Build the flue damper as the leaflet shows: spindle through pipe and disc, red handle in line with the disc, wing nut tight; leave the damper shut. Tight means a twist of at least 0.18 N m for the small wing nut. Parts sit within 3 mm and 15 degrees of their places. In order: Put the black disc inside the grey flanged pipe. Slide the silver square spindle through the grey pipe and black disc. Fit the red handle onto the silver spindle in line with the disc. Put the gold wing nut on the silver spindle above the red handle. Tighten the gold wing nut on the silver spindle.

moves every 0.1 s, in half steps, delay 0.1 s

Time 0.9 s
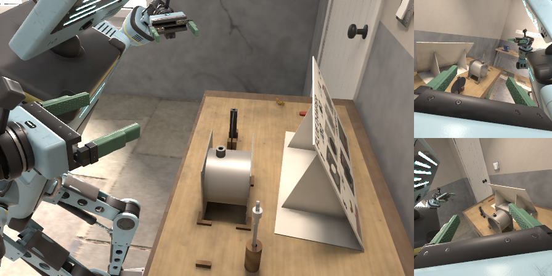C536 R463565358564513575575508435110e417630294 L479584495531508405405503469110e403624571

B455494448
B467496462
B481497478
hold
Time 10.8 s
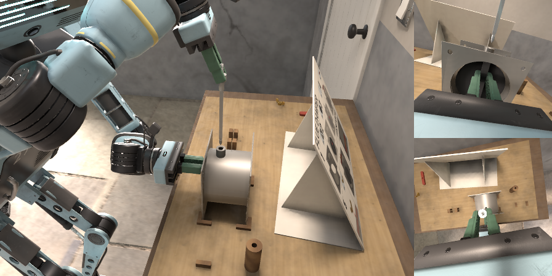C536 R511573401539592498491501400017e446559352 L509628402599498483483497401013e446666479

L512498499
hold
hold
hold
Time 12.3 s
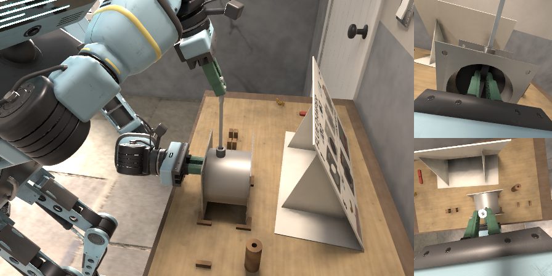C536 R512580402538592499491502400017e447563349 L512628401599498484484497401013e447665478

R498524500
R498524500
R500524500
R500526500
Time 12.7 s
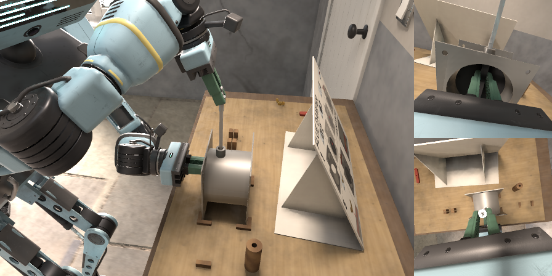C536 R512585401539592498491502400017e448566347 L512628401599498484484497401013e447665478

R500528500
R498532500
R500538500
R500546500
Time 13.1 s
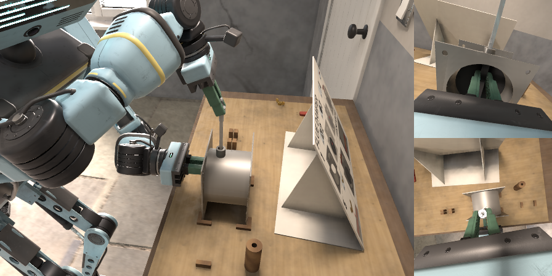C536 R512592401539592498491502400017e449569345 L512628402599498484484497401013e447665478

R500552500 L500498500
R500554500
R500552500
R498550500
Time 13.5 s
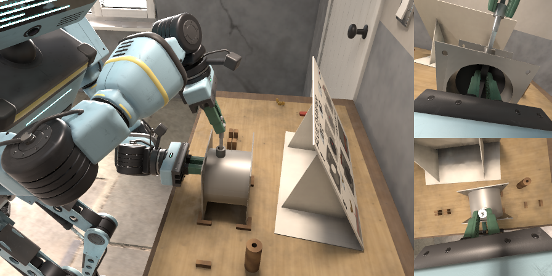C536 R512604401538592498491502400017e450575342 L512628402599498484484497401013e447665478

R498546500
R500536500
R500528502
R500518502
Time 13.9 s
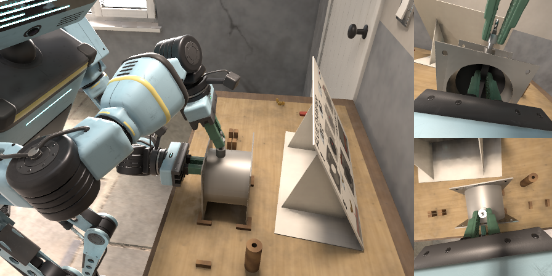C536 R512613401538592498491502400017e450581340 L512628401599498484484497401013e447665478

R500510500
R500504500
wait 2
R500502500500500500523 L500500500500500500521
hold
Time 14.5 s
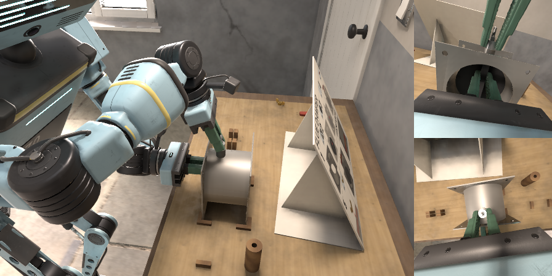C536 R512615401538592498491502400017e450582340 L512628402599498484484497401013e447665478

hold
R500500500
hold
hold
R498494500 L496500500
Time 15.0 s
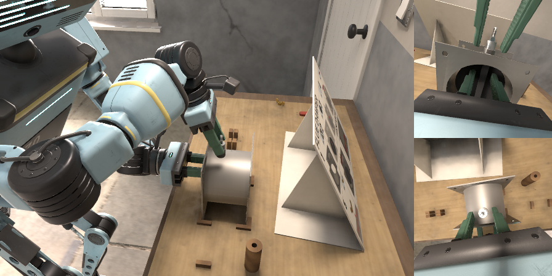C536 R512615401538592498491502400040e450582340 L512628401599498484484497401034e447665478

R494484500 L486500503
R486468499 L470500506
R476452496502498498500 L453500509
R471456480506496494500 L443498514502502498500
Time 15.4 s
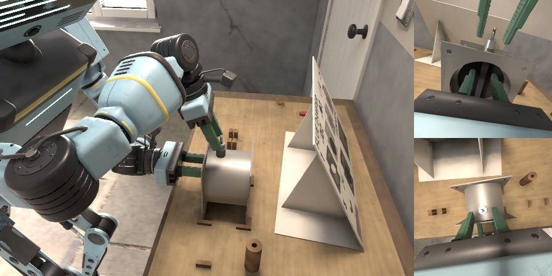C536 R510610401538592499491502400040e450581340 L507628402599498484484497401034e445666479

R467476456509494487500 L439496524506502494500
R468500434513490483494 L450494537505506490500e489508553
R467516420517486481500 L466496554503512488500
R466524416521486479500 L486502567501518490507
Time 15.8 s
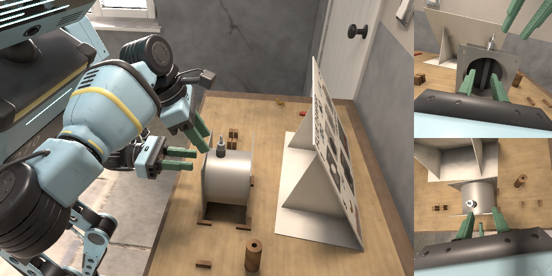C536 R502606391548588508498510401034e444581326 L495627409598494480480501402034e441669485

R464526416522486476500e400558382 L505508574496522496500
R464526416523484478500 L519512575492526503500
R463526420523484480500 L527514574491528509500
R463526426525484480500 L531516574493528513500
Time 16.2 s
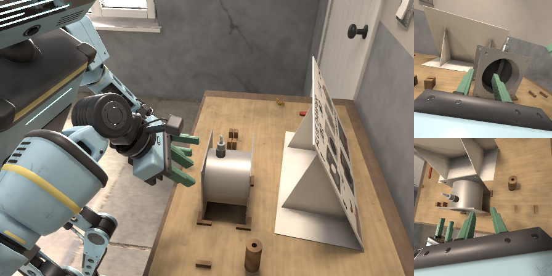C536 R495612372559575528512526404034e423594300 L497629425593491464463498407041e441665512

R463524432527484480500 L535514574493526514500
R464520440529484482500 L537514576495524514500
R466518448529484482500 L539514576497524514500
R469516460529484482500 L541512577499522514500
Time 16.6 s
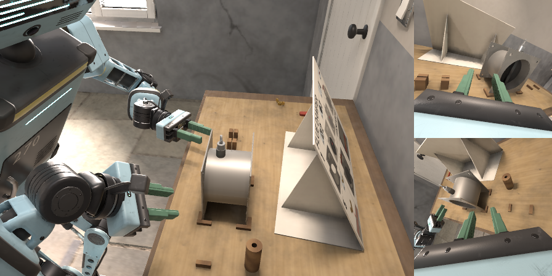C536 R486617357565556551529543415034e389604285 L505632442583499444444489418041e439641548

R470514472529486482500 L541510577501520514500
R471512486529488482500 L541510577503516512500
R474510502529490480500 L541508577505514512500
R479510519526494476500 L543506577507514512500
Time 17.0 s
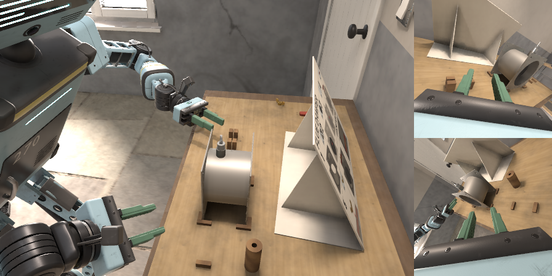C536 R480619353567534566543555429034e374605284 L513635459574509433435485426041e434619562

R486508535524498472500 L545506577507512512500
R491508551520504473500 L547506577509508511500
R496510562516510471500 L549506577511506513500
R500506564510514473500 L545502569511504511500
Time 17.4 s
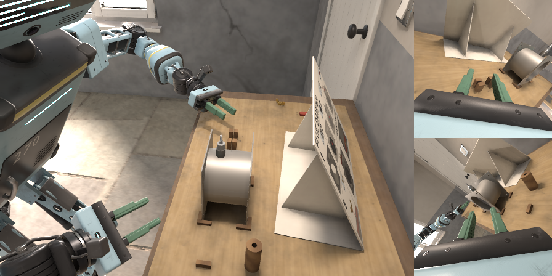C536 R478621361572513568552556435034e372610284 L522636474568518429431483430041e432609566

R504504556505514478500e542508503 L540500555511500507500
R507500548503514480500 L535502548511498507500
R507508546501516484500 L535500548511498507500
R511506549497520482500 L543502551513496509500
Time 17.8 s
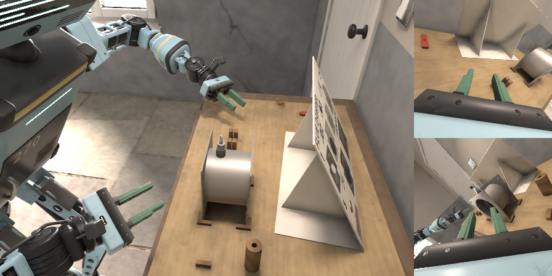C536 R479623372580498560553550431034e379614286 L531637486566529430432484429041e433601566

R516508553495524482500 L552506557515494511500
R520510555491528485500 L562506558517490513500e521522489
R522512553487530487500 L570506557521486515500
R523510549485532489500 L574506551521482515500
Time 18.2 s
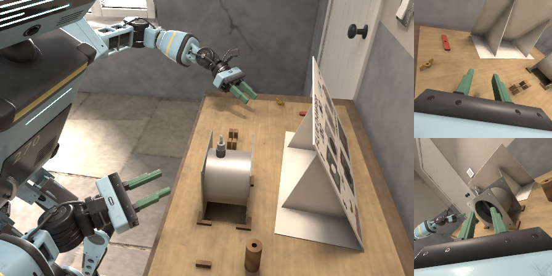C536 R482625384589491545544540420034e394623291 L543638498566542438437487423041e436603565

R525510544485532491500 L575504543519480515500
R527510538484532495500 L574508531519478515500
R526510534482532499500e575536569 L574508521519476515500
R526510530482532501500e571530573 L573508509515476515500
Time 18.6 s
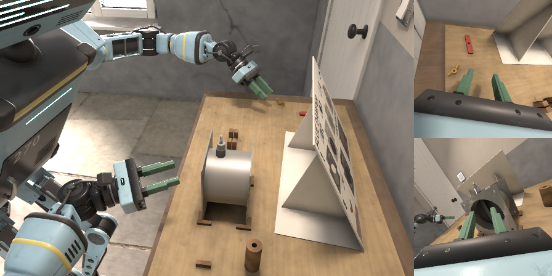C536 R488628393597490524526526407034e411634305 L559639506569558456451493413041e447610558

R526508526480532503500e561526576 L572512501513476515500
R526508524480532505500e555522577 L572514491513474517500
R526510522482530507500e551518575 L571514483511474517500
R523510518483528509500 L567514478509476515500
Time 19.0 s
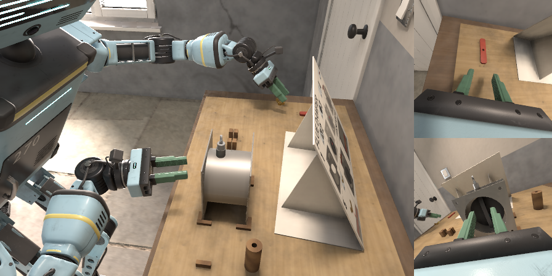C536 R493630399600495502503512401034e425640321 L575642507567570475469496405041e462613545

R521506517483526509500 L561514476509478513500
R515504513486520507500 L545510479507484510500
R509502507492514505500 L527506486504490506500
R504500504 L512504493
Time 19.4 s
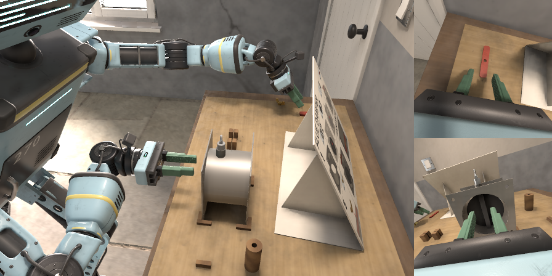C536 R497631402599500485485500401034e433642335 L586644503562577488483499401041e476611527

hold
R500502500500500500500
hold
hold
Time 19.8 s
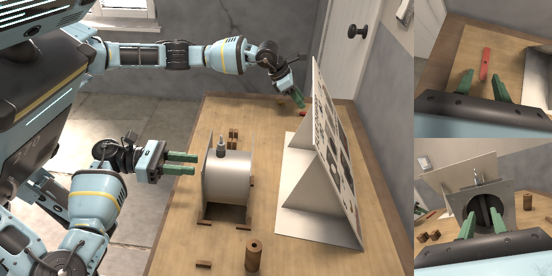C536 R497631403599501484484500401034e434642337 L587644502562578489484499401041e477611524

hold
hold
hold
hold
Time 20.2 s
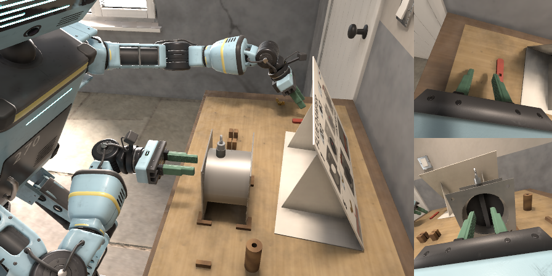C536 R497631403599501484484500401034e434642337 L587644502562578489484499401041e477611524

hold
R508500499 L506504496
R518500497 L511508489
R530500494 L519516481
